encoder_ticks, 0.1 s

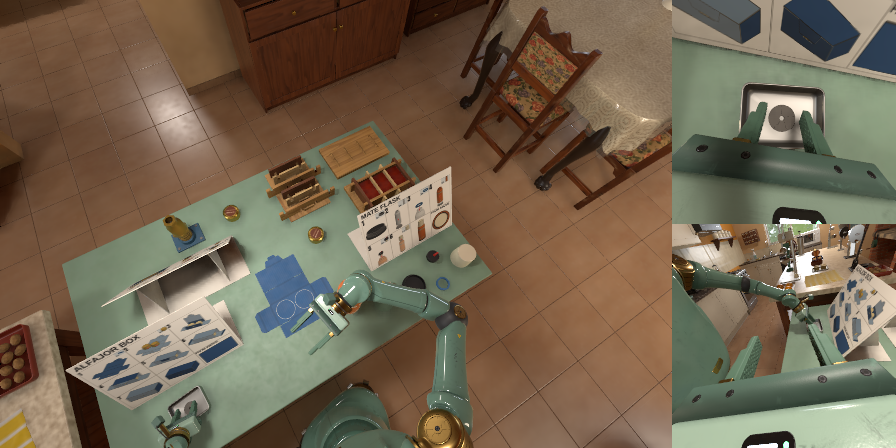R joints 51 57 -40 108 -64 70 -81, 434 -139 366, -2 97 -22, 100 1 -1, 66. L joints 47 52 -65 90 -147 51 16, 554 304 43, 53 -15 -83, -25 -97 1, 46. Torso joints 375. Base. Camera 341 -152 1303, 29 -27 -92, -66 -75 2
2624,2699,1594,3282,1319,2844,1127,66,2580,2640,1308,3070,370,2633,2226,46,375,0,0,2048

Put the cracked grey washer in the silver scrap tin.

2624,2699,1593,3282,1319,2844,1127,66,2613,2694,1318,3160,381,2702,2222,70,375,0,0,2048
